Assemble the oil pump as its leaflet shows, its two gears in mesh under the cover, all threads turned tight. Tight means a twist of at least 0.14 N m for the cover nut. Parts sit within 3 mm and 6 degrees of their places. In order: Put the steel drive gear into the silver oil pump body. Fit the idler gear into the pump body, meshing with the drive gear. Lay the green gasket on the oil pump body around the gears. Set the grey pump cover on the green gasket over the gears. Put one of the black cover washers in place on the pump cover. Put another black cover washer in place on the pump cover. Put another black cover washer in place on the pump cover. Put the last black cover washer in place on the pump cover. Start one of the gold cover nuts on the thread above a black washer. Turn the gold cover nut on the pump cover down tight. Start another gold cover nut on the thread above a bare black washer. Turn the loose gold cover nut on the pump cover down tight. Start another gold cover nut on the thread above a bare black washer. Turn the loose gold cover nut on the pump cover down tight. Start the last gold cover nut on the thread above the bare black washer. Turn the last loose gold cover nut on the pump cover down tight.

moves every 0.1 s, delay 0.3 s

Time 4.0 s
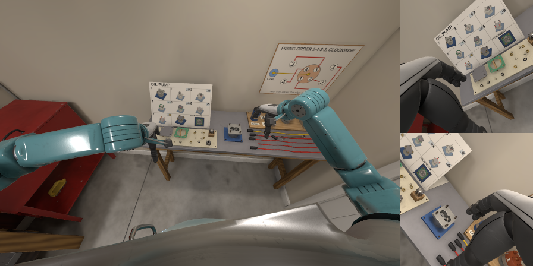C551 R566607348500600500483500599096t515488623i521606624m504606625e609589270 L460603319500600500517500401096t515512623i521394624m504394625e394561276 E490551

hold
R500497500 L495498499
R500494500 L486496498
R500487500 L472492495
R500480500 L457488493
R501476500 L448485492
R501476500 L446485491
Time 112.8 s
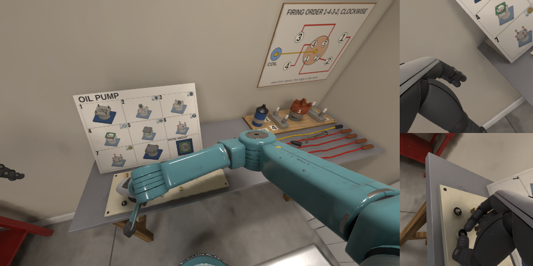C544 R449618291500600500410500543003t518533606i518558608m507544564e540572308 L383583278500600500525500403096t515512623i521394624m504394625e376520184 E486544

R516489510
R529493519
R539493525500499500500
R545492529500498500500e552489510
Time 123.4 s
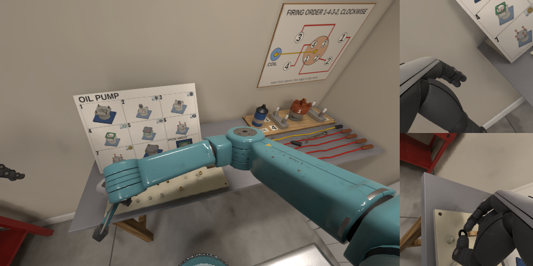C544 R440611288500600500410500543003t518533607i518558608m507545563e530568306 L383583278500600500525500403096t515512623i521394624m504394625e376520184 E486544

R554492523e557492515
R555492523e560491510
R555493523e561491504
R555492524e562489499
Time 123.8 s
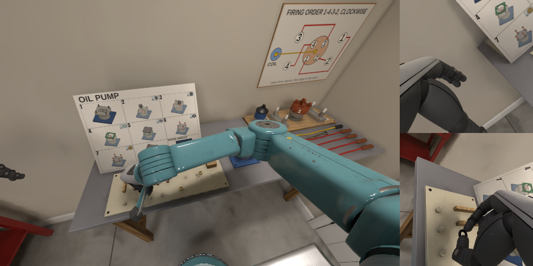C544 R460607297500600500410500543003t518533607i518558608m507545563e551566313 L383583278500600500525500403096t515512623i521394624m504394625e376520184 E486544

R555492524e562487494
R555492524e561485489
R555493523e560484483
R555493523
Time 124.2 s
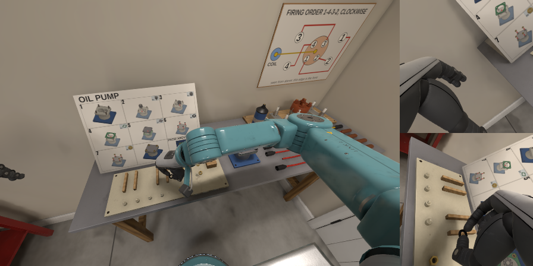C544 R480604306500600500410500543003t518533607i518558608m507545563e570563314 L383583278500600500525500403096t515512623i521394624m504394625e376520184 E486544

R554492523
R554492523
R555492524500499500500
R555494524
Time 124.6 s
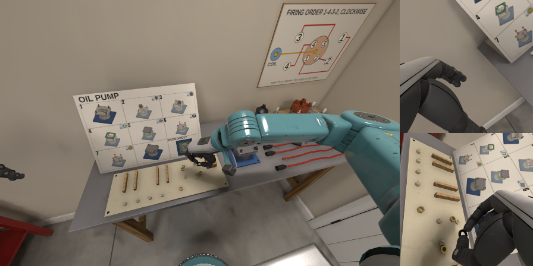C544 R503601315500600500410500543003t518533607i518558608m507545563e596557307 L383583278500600500525500403096t515512623i521394624m504394625e376520184 E486544

R555496524
R552499522
R540506517
R525511511
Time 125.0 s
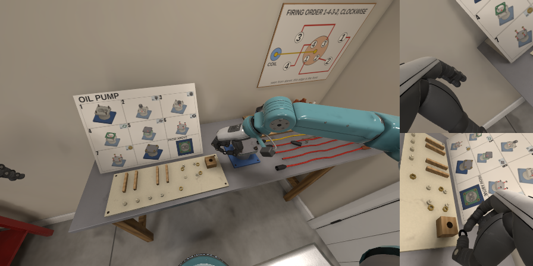C544 R529598327499600500409499542003t518533607i518558608m507545563e618549290 L383583278500600500525500403096t515512623i521394624m504394625e376520184 E486544

R512510505
R504504502
hold
hold
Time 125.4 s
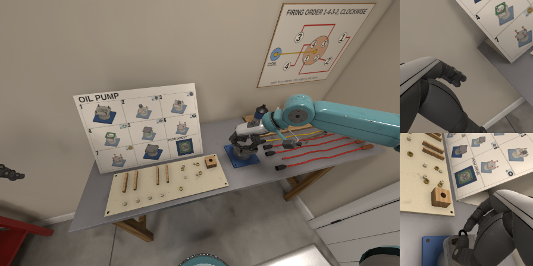C544 R541601332499600500409499542003t518533607i518558608m507545563e623548283 L383583278500600500525500403096t515512623i521394624m504394625e376520184 E486544

hold
R499502499
R499503499
R500504499
R500504500
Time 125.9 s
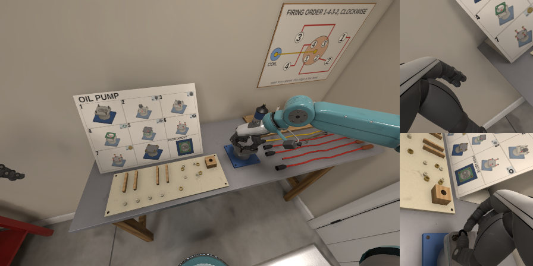C544 R542601332500600500409500542003t518533607i518558608m507545563e623548283 L383583278500600500525500403096t515512623i521394624m504394625e376520184 E486544

hold
hold
hold
hold
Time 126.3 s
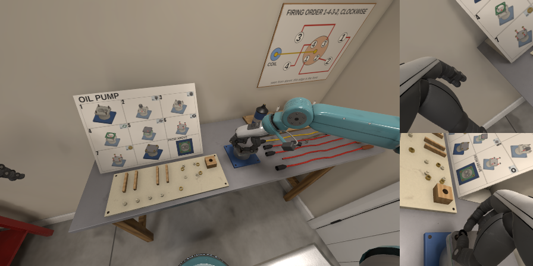C544 R541603331500600500409500542003t518533607i518558608m507545563e623548283 L383583278500600500525500403096t515512623i521394624m504394625e376520184 E486544

R500501500
R500503500
R500505500
R500507500
R500508500
R500506499
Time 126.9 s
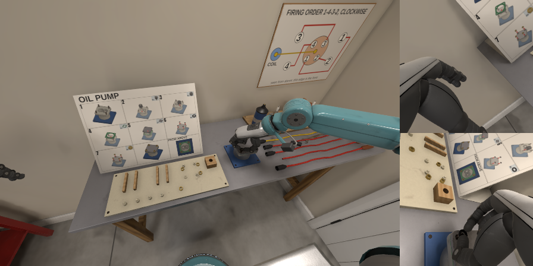C544 R541604332500600500409500542003t518533607i518558608m507545563e623548283 L383583278500600500525500403096t515512623i521394624m504394625e376520184 E486544

hold
hold
hold
Rt500502499i500498499
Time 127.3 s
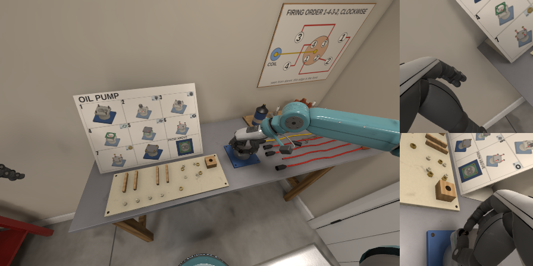C544 R541606331500600500409500542003t518533607i518558608m507545563e623549283 L383583278500600500525500403096t515512623i521394624m504394625e376520184 E486544

Rt501500500i500499500
Rt500499500i500501500
Rt500498500i500502500
Rt500497500i500503500
R500500501t499496501i499506500m500499505
Rt499497500m500499506
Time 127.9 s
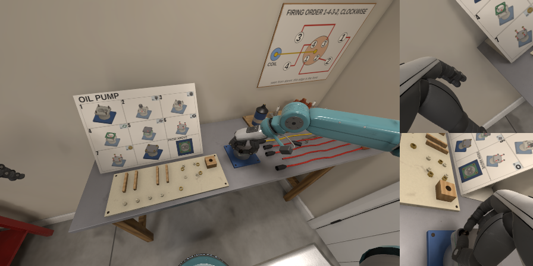C544 R541606331500600500409500542004t518533607i518558608m507545563e623549283 L383583278500600500525500403096t515512623i521394624m504394625e376520184 E486544

Rt500499500m500500506
Rm499500506
Rm499500505
hold
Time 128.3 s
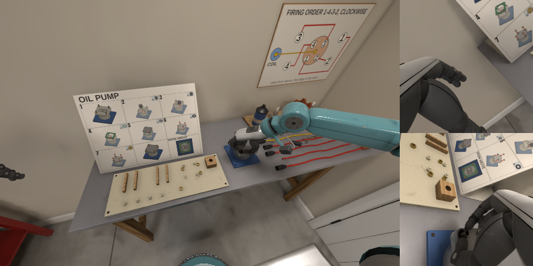C544 R541606332500600500409500542010t517528607i518564608m507544568e623549283 L383583278500600500525500403096t515512623i521394624m504394625e376520184 E486544

R500497500i500501500m500500502
R500491500t500499500
R500485500
R500482499
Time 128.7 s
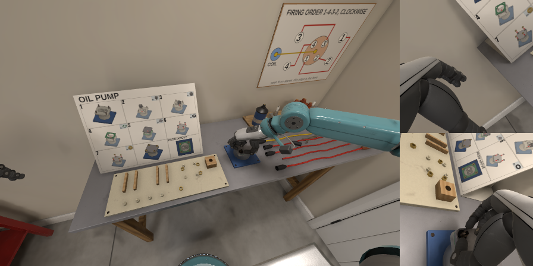C544 R541606332500600500409500542011t518529607i517565608m506544573e623549283 L383583278500600500525500403096t515512623i521394624m504394625e376520184 E486544

R493485497500501500500
R481492493500504500500e495498509
R467500488500506500500
R456506484500508500500
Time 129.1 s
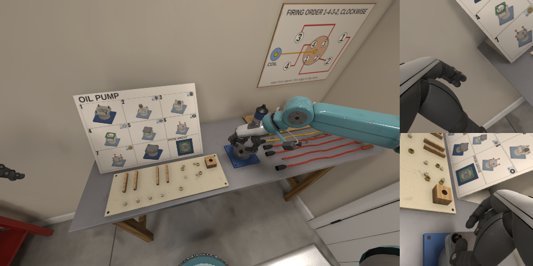C544 R541601331500600500409500542012t518528607i517566608m506544574e623548283 L383583278500600500525500403096t515512623i521394624m504394625e376520184 E486544

R450513481500510500500
R449519480500511500500
R451523481500511500500
R453524482500510500500
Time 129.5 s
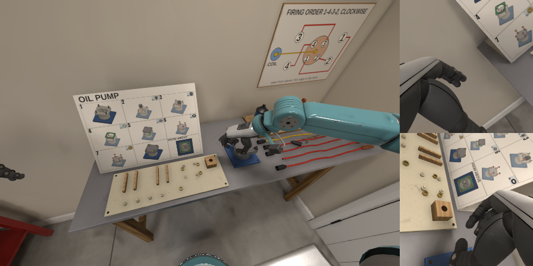C544 R526601326500600500414500551012t518528607i517566608m506544574e615551293 L383583278500600500525500403096t515512623i521394624m504394625e376520184 E486544

R462524485500509501500e461525518
R476523491500508501500
R489517496500506500500
R496509498500503500500
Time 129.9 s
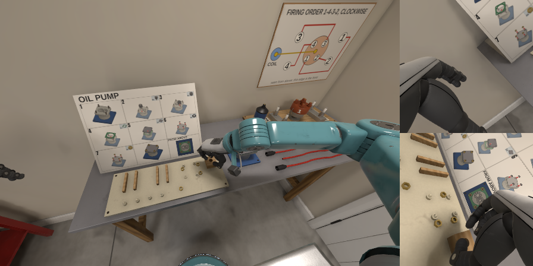C544 R509609319501600500421501562012t518528607i517566608m506544574e601560302 L383583278500600500525500403096t515512623i521394624m504394625e376520184 E486544

hold
hold
hold
R501506501500495500500
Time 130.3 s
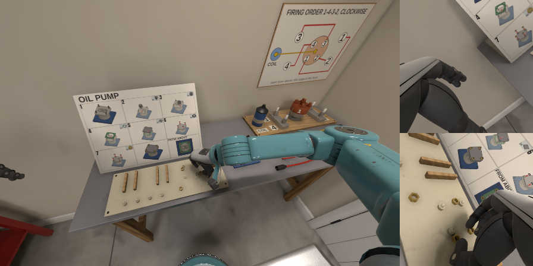C544 R502616316500600500427501568012t518528607i517566608m506544574e593567305 L383583278500600500525500403096t515512623i521394624m504394625e376520184 E486544

R501512501500491500500
R501514501500493500500
R501513500
R500508500
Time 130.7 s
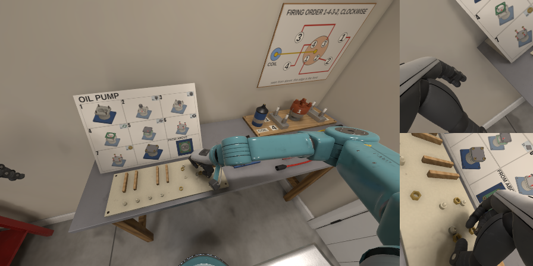C544 R502618316500600500424500565012t518528607i517566608m506544574e594567305 L383583278500600500525500403096t515512623i521394624m504394625e376520184 E486544

hold
hold
Rt500503499i500497500
Rt500505499i501495500
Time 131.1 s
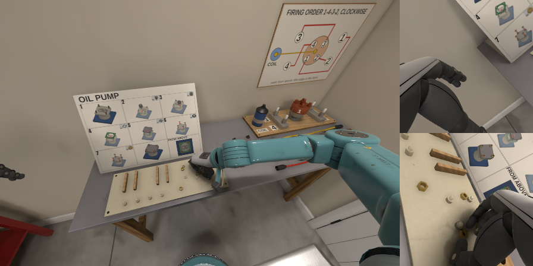C544 R502622317500600500421500562012t518528607i518566608m506544574e595568303 L383583278500600500525500403096t515512623i521394624m504394625e376520184 E486544

Rt500505500
Ri500495500
Ri500496500
Rt500501500i500496501
Ri500500501
Rt500500499i500499499
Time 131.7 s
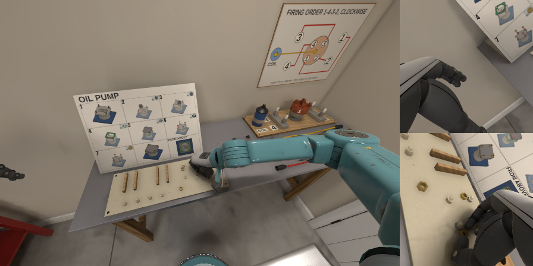C544 R502622317500600500421500562004t518533607i518560607m506544574e595568303 L383583278500600500525500403096t515512623i521394624m504394625e376520184 E486544

Rt500502498i500497498m500500497
Rt501504497i501495497
Ri501496498m500500497
Rt500505498i501495498m500500497
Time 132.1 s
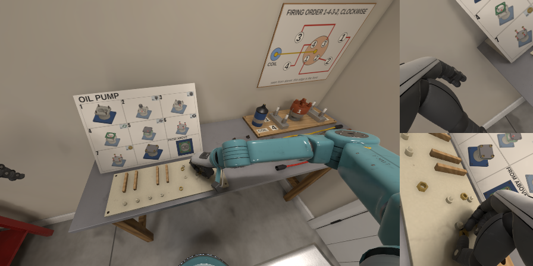C544 R502622316500600500421500562003t518533606i518559607m506544574e595568303 L383583278500600500525500403096t515512623i521394624m504394625e376520184 E486544

Rm500500497
Rm500500497
Rm500500497
hold
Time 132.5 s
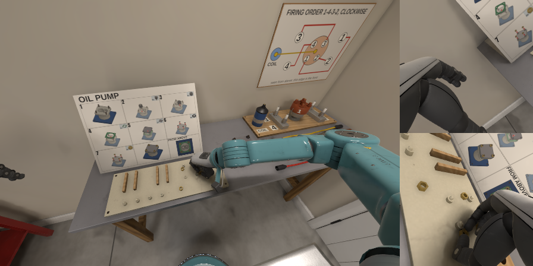C544 R502622317500600500421500562002t518534606i519558607m506544569e595568303 L383583278500600500525500403096t515512623i521394624m504394625e376520184 E486544

R500499500m500500497
R500495500
R500491500
R500487500m500501498
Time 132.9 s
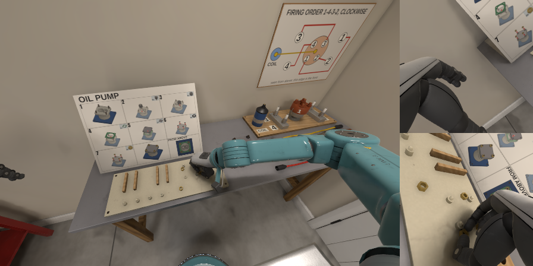C544 R502622316500600500421500562002t518534606i519558607m506544566e595568303 L383583278500600500525500403096t515512623i521394624m504394625e376520184 E486544

R500484500
R500481500
R506480505500498500500
R515481514500496500500
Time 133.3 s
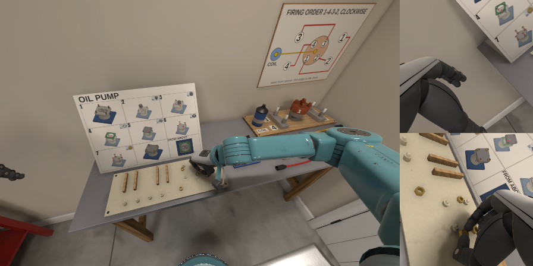C544 R502618316500600500421500562002t518534606i519558607m506545564e595567304 L383583278500600500525500403096t515512623i521394624m504394625e376520184 E486544

R526480522500494500500e526474492
R535476530500491500500
R540474534500490500500
R542476536500490500500
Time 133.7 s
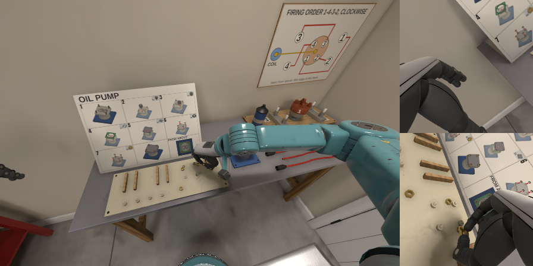C544 R506610320500600500419500559002t518534606i519558607m506545563e598562304 L383583278500600500525500403096t515512623i521394624m504394625e376520184 E486544

R543482537500490500500
R544490538500489500500
R539500533500489500500
R528509523500491500500
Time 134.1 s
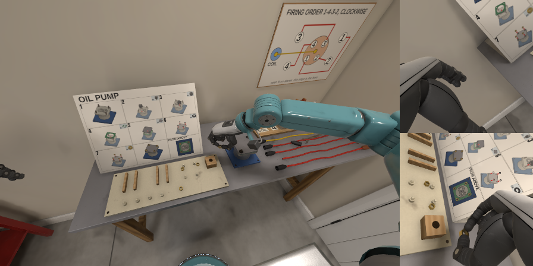C544 R523599334500600500412500547002t518534606i519558607m506545563e610551298 L383583278500600500525500403096t515512623i521394624m504394625e376520184 E486544

R515511513500493500500
R506507505
R501503501500499499500t501504499i501494497
hold
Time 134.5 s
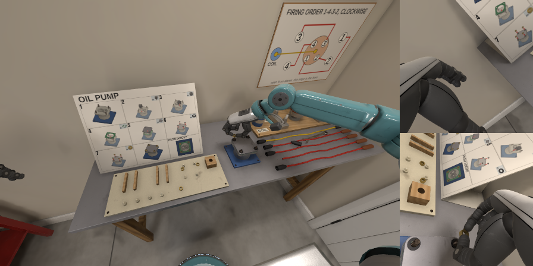C544 R537600346499600500406500535002t518534606i519558607m506545563e615549294 L383583278500600500525500403096t515512623i521394624m504394625e376520184 E486544

hold
R500501500
R500503500
R500505500
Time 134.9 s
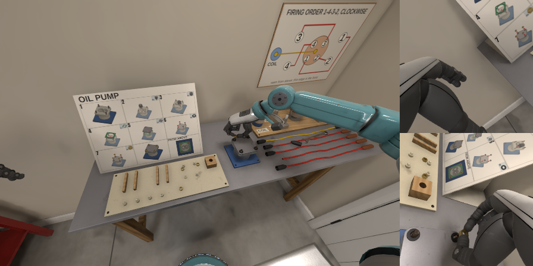C544 R538601347500600500406500533002t518534606i519558607m506545563e614550294 L383583278500600500525500403096t515512623i521394624m504394625e376520184 E486544

R499505500
R499504500
R500504500
R500505500
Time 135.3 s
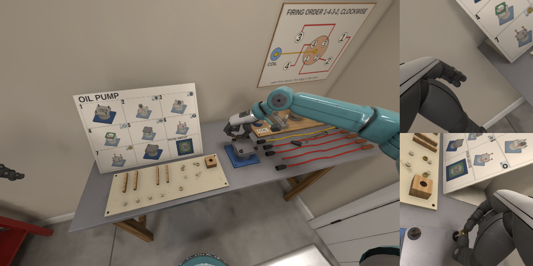C544 R538603347500600500406500533002t518534606i519557607m506545563e614550294 L383583278500600500525500403096t515512623i521394624m504394625e376520184 E486544

R500504500
R500503500
hold
hold
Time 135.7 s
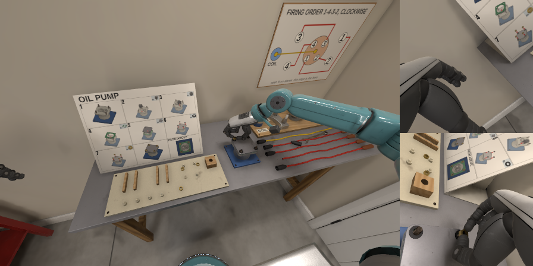C544 R538605347500600500406500533002t518534606i519557607m506545563e614551294 L383583278500600500525500403096t515512623i521394624m504394625e376520184 E486544

R501501500500517500500t500506497i501494497
R502501499500535500500
R502501499500543500500
R501501499500545500500
R501501499500547500500
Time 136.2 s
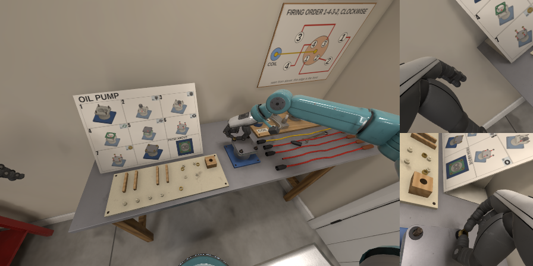C544 R538605347501600500412500547002t518534606i518558607m506545563e616550292 L383583278500600500525500403096t515512623i521394624m504394625e376520184 E486544

R501501498500551500500
R501501498500556500500
R501501498500560500500
R500501498501561500500e456515530
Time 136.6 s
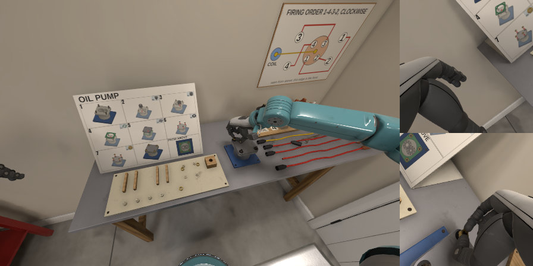C544 R538605347501600500451501587002t518534606i518558607m506545563e615552293 L383583278500600500525500403096t515512623i521394624m504394625e376520184 E486544

R500501498501561500500e451511529
R499502498500561500500e450494530
R498502498499561499500e451468530
R499501498499561499500e454457525
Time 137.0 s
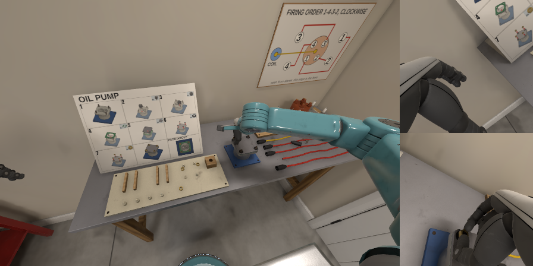C544 R539605346499600499530501595002t518534606i518558607m506545563e602558303 L383583278500600500525500403096t515512623i521394624m504394625e376520184 E486544

R499499499500562499500i501492496e458464517
R499499499500562499500i501493497e463478511
R499499500500546499500t501503499i501497498e475489506
R500499500500522499500t500500499i500500499
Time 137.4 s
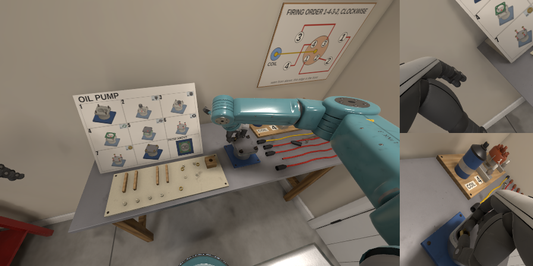C544 R538605345499600500592501538001t517535605i518558607m506545563e583549314 L383583278500600500525500403096t515512623i521394624m504394625e376520184 E486544

Rt500499500i500501500
Rt500498500i500502499
Rt500497500i500502500
Rt500497500i500503500
